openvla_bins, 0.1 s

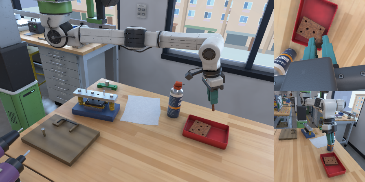R 319 36 824, 23 82 52, 7 52 -85, 15. Base. Camera 667, 4 -86 -51

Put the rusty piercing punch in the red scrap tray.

128 133 131 128 128 128 24 128 128 128
